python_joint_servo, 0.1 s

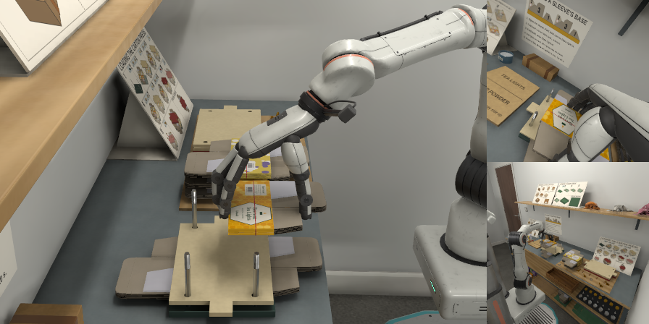R joints -33 0 98 -34 54 29, 581 300 167, 3 13 -99, 100 1 3, 126, tips 22 -7 177, 30 140 178, 6 140 178, -18 140 173, -39 137 151. Torso joints 273. Base. Camera 622 1372 759, 0 -91 -42, -100 0 1
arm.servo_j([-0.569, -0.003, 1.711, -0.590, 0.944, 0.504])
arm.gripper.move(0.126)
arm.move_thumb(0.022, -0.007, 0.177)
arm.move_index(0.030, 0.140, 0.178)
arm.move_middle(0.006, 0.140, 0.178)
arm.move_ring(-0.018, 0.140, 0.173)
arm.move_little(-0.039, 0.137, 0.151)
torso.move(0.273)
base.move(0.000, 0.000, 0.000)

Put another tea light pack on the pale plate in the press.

arm.servo_j([-0.574, 0.004, 1.795, -0.602, 0.840, 0.583])
arm.gripper.move(0.111)
arm.move_thumb(0.021, 0.011, 0.179)
arm.move_index(0.030, 0.129, 0.180)
arm.move_middle(0.006, 0.134, 0.179)
arm.move_ring(-0.018, 0.136, 0.174)
